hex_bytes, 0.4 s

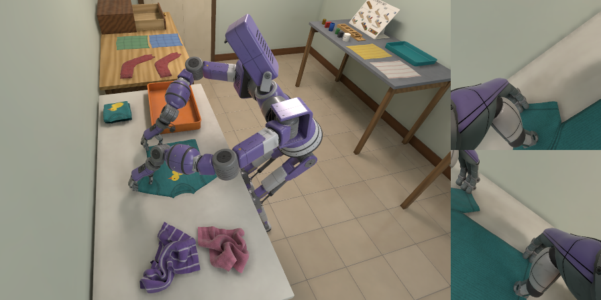R -325 1012 1002, 0 100 0, -96 0 -29, 46, tips 15 16 124, 21 77 125, 4 77 125, -12 78 122. L -328 1012 761, 0 100 0, 96 0 29, 46, tips 15 -16 124, 21 -77 125, 4 -77 125, -12 -78 122. Base. Camera 1034, 4 71 70, 100 -5 0

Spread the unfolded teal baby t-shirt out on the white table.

7FB7F98628008008008598008008008008008008008008008008008008027FB85A800800800858800800800800800800800800800800800800800800800
